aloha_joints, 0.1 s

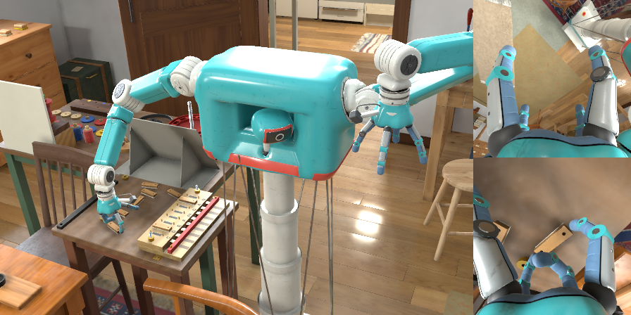R joints -20 68 -24 91 63 -51 26, 171 -564 18, -4 1 -100, 94 -34 -4, 71, tips 0 -102 103, 43 0 123, 0 -17 79, -43 0 123. L joints 14 123 14 123 -48 94 -51, 269 379 559, 0 0 -100, 1 -100 0, 126, tips 0 73 123, 73 0 123, 0 -73 123, -73 0 123. Torso joints 631. Base. Camera 1318 573 1162, -76 -41 -50, -45 89 -6
[0.238, 2.143, 0.249, 2.141, -0.834, 1.634, -0.892, 1.00, 0.000, 0.073, 0.123, 0.073, 0.000, 0.123, 0.000, -0.073, 0.123, -0.073, 0.000, 0.123, -0.346, 1.181, -0.426, 1.590, 1.100, -0.895, 0.449, 0.56, 0.000, -0.102, 0.103, 0.043, 0.000, 0.123, 0.000, -0.017, 0.079, -0.043, 0.000, 0.123, 0.631, 0.000, 0.000, 0.000]

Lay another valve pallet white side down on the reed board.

[0.238, 2.143, 0.249, 2.141, -0.834, 1.634, -0.892, 1.00, 0.000, 0.073, 0.123, 0.073, 0.000, 0.123, 0.000, -0.073, 0.123, -0.073, 0.000, 0.123, -0.342, 1.176, -0.429, 1.584, 1.097, -0.894, 0.447, 0.56, 0.000, -0.101, 0.102, 0.043, 0.000, 0.123, 0.000, -0.017, 0.079, -0.043, 0.000, 0.123, 0.631, 0.000, 0.000, 0.000]
